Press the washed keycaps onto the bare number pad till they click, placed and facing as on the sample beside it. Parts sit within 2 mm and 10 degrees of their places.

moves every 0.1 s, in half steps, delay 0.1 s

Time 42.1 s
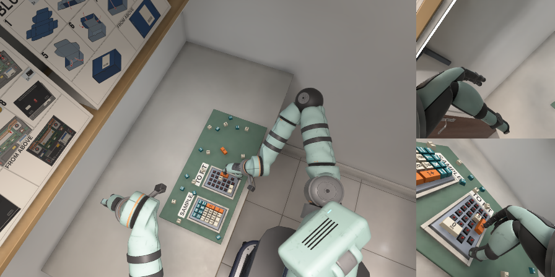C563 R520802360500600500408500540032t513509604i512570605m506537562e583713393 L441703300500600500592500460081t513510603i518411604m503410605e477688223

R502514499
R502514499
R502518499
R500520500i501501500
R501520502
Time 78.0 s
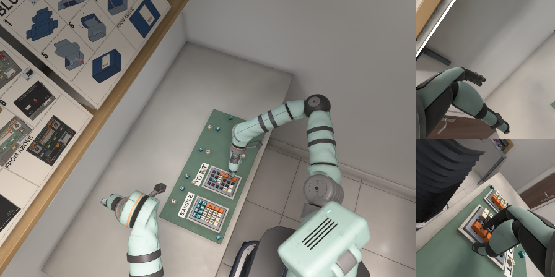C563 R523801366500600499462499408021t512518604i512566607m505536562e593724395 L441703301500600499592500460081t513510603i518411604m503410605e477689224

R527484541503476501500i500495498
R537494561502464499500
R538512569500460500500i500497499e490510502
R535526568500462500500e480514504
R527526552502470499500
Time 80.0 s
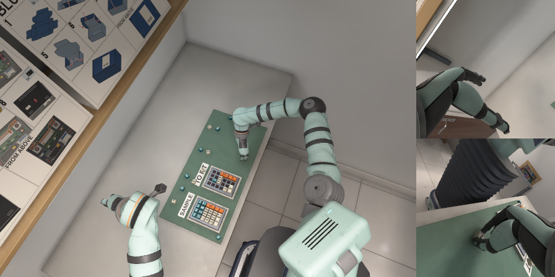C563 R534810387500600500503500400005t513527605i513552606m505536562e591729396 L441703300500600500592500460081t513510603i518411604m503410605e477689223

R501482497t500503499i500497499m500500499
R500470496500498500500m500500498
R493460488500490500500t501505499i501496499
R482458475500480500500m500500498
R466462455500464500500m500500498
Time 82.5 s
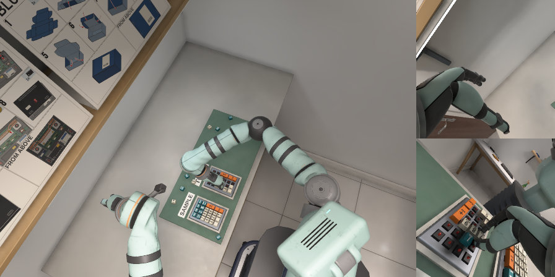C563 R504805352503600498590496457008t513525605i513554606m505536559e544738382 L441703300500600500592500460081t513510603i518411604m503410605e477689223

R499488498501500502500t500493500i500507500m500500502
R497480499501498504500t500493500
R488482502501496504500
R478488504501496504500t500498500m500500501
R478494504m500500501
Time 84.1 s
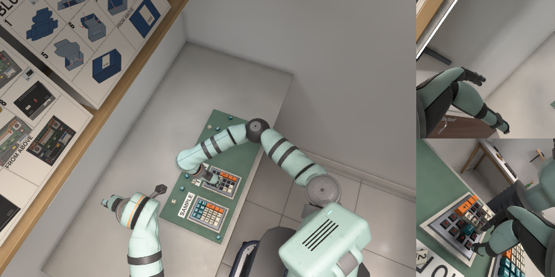C563 R499803353501600500592499460018t512517605i513559605m506536562e541738379 L441703300500600500592500460081t513510603i518411604m503410605e477689223

Ri500503501
hold
Ri500503502
R501520502i500503502
R501516502i500503502
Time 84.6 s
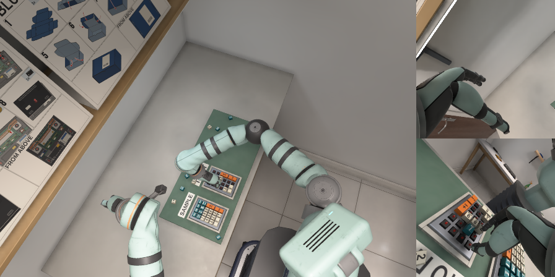C563 R499804353502600500592498460018t512517605i513559604m506536562e540738379 L441703300500600500592500460081t513510603i518411604m503410605e477689224

R501500502i500504502
R499484503
R487476499500502506500
R469476493503502507500i499500500
R439484487504502511500i499498499
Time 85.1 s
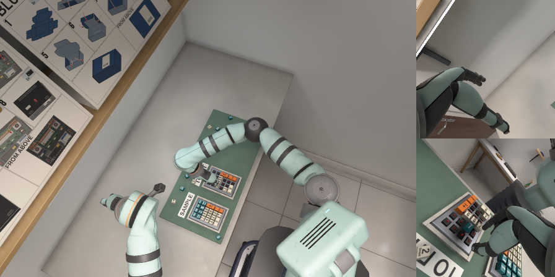C563 R494800353499600501591501459020t512517605i513563606m506536562e539736378 L441703301500600500592500460081t513510603i518411604m503410605e477689223

R411494485505504513500i500498499
R398510486508504514500
R401520487508504514500
R425524490507504512500
R457524493
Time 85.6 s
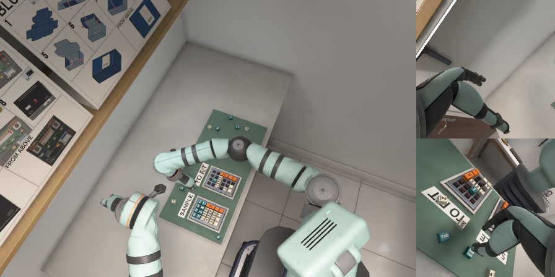C563 R469804350488599506589513456019t512517605i513561605m506536562e523741358 L440703300500600500592500460081t513510603i518411604m503410605e477689223

R483514496502500506500
hold
R504498499
hold
R504500499t500503500i500497500
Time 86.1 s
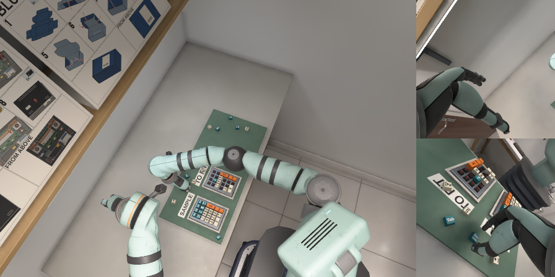C563 R466806350486599507588516456019t512517605i513561605m506536562e521743354 L441703300500600500592500460081t513510603i518411604m503410605e477688223

R504510500500498500500t500506500i500495500
R505520502i500495500
R504516500t500505500i500495500
R504506499t500505500i500495500
R506502498t500504500i500495500
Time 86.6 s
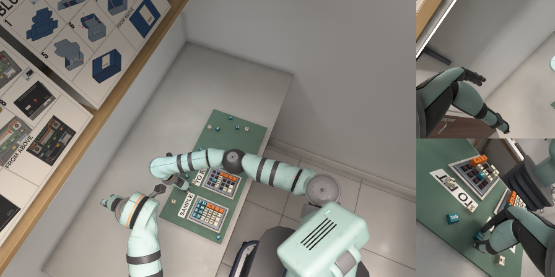C563 R466810350486599507589516457009t513524605i513554605m506536562e520745353 L441703300500600500592500460081t513510603i518411604m503410605e477688223

Rt500505500i500495500
Rt500505500i500494500
Rt500503499i500497499
R502498499t501503498i501496498m500500499e498512490
R502496499m500500498e499512492
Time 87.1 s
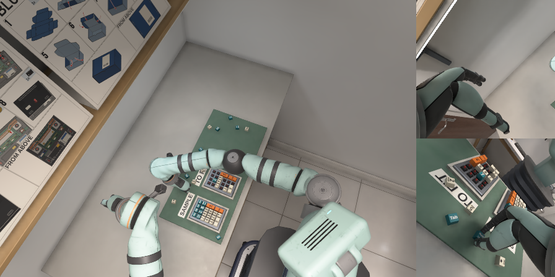C563 R466810350486599507589516457005t513527605i513552606m506536562e521746353 L441703300500600500592500460081t513510603i518411604m503410605e477689223

R504482499m500500497
R506468500t500504499
R508460499500510500500
R513456499500524500500
R520462501501544502500
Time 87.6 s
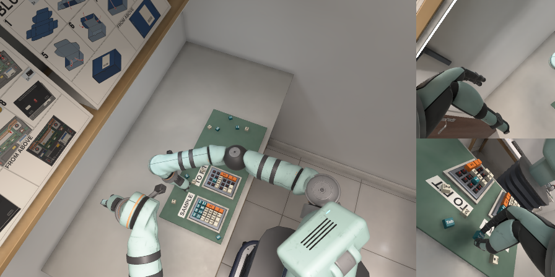C563 R467802350486599508585516449005t513527604i513552605m506537559e523743359 L441703300500600500592500460081t513510603i518411604m503410605e477688223

R526472501503562501500
R529484502503570501500
R529492502501576502500
R529498502500578500500
R529498502500576500500e554492550
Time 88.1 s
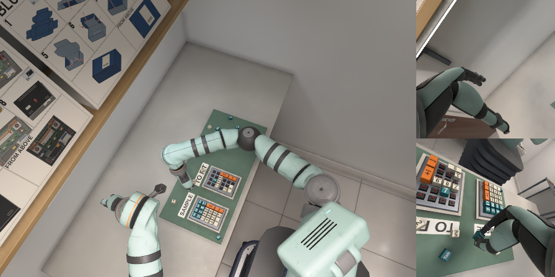C563 R475799351494598518535519408005t513527604i513552605m506537559e537740376 L441703300500600500592500460081t513510603i518411604m503410605e477688223

R529498502501576502500
R527498503502576499500
R527498503502576499500
R526498501502576499500
R527496503502576499500
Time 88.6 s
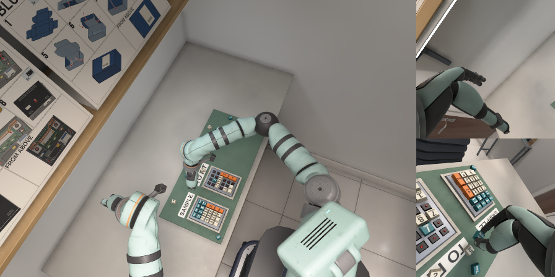C563 R482799352508598520464521409005t513527604i513552605m506537559e553736387 L441703300500600500592500460081t513510603i518411604m503410605e477689223

R527496503502576499500
R527498503501576497500
R527498503501576497500
R529498502501576497500
R529498502501576497500
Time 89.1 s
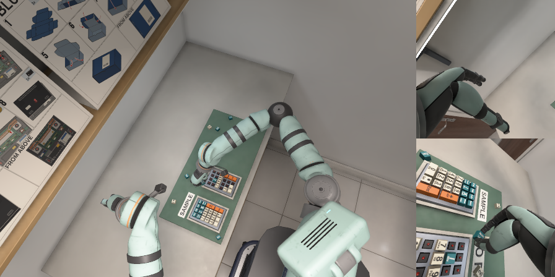C563 R490799353521597511413523457005t513527604i513552605m506537559e563728392 L441703300500600500592500460081t513510603i518411604m503410605e477689223

R527496503501576497500
R527496504499576498500
R527500503499574498500
R525506503501568497500
R518510502499552498500
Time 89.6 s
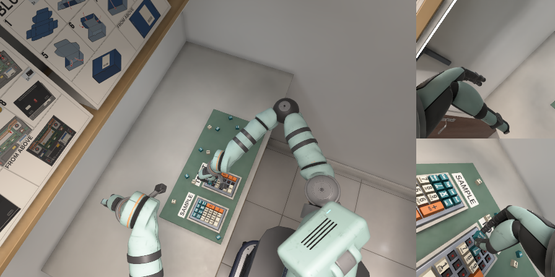C563 R497800354524597494406525524005t513527604i513552605m506536559e566726393 L441703300500600500592500460081t513510603i518411604m503410605e477689223

R513510499499532498500
R508506499499516498500
R504500499500506500500
hold
hold
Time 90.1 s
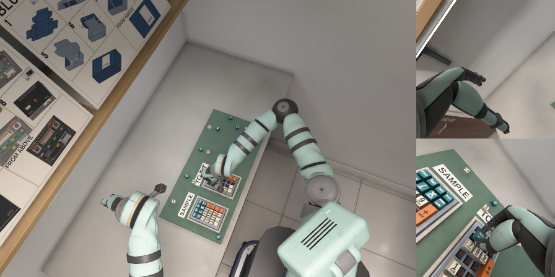C563 R499802354524597490411526538005t513527604i513552605m506536559e565726392 L441703300500600500592500460081t513510603i518411604m503410605e477689223

R502504495507500502500t500502500i500498500m500500499e488500496
R503510492513502506500t500501500i500499500e480504493
R502506493508502505500t500499500i500501500m500500501
R500502496t500499500m500500501
Rt500498500i500502500
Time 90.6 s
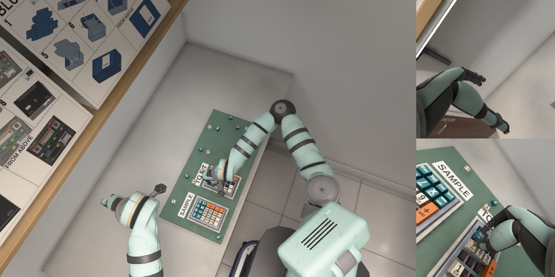C563 R499804353521598495411521540007t513526604i513553605m506537559e563727392 L441703300500600500592500460081t513510603i518411604m503410605e477689223

R502496499501500502500t500497500i500503500
R504486499500500504500t500493500i500506500
R507480497498500507500i500506500m500500501
R517482493498500507500m500500502
R527490492498500505500m500500502
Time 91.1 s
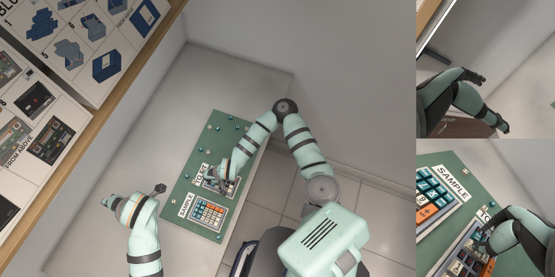C563 R501801353516598494410517540016t512519604i513559605m506537560e567726393 L441703300500600500592500460081t513510603i518411604m503410605e477689223

R524496491500500504500t500499500m500500502
R517498493
hold
R503498497
R501498497
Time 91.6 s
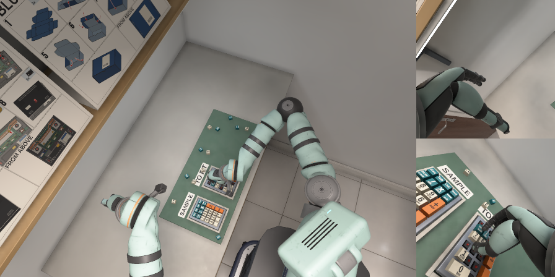C563 R504801352514599494410516540017t512519604i513560605m506536562e569726393 L441703300500600500592500460081t513510603i518411604m503410605e477689223

hold
R501498497
R501504497
R501510497
R501514497i499501500
R503518497
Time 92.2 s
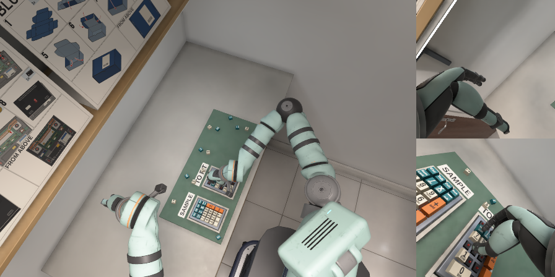C563 R504803352514599494410515540016t512519604i513557605m506536562e569727393 L441703300500600500592500460081t513510603i518411604m503410605e477689223

R505520496i499504501
R506520498
Ri500506502
Ri500507502
Ri500509502
hold
R507516497i500511503
R507500497i500511503
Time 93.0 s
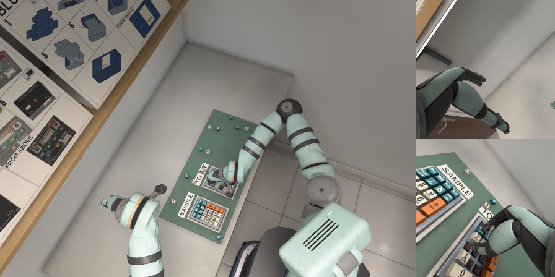C563 R504803352512599495409513540016t512518604i513557604m506536562e569727393 L441703300500600500592500460081t513510603i518411604m503410605e477689224

R504484499i500512503
R485480506500508500500
R464484512501518504500i500500499
R434490523505534507500i500494499
R406494534508548510500i500494499
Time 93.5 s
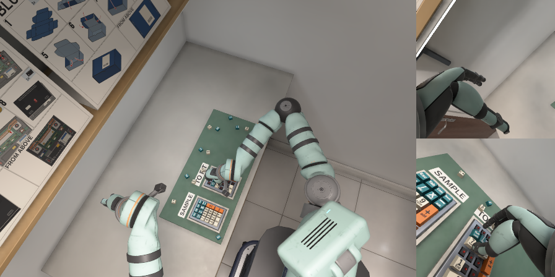C563 R498800355511599494414513549021t512518604i513566606m506536562e563727392 L441703300500600500592500460081t513510603i518411604m503410605e477689223

R394506537509552512500i500496499
R398516535511552513500e410526456
R422524526511540511500e428526459
R453526516507524506500
R479516508503512503500
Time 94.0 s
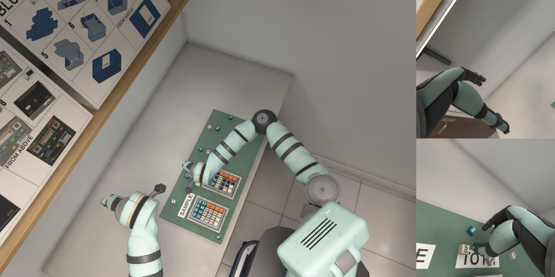C563 R472805364501600499442502581018t512518604i513561605m506537562e544733382 L440703300500600500592500460081t513510603i518411604m503410605e477689223

R496504501503504503500
hold
hold
R502508499t501502500i500498500
R500520500500498500500t501504500i500496500
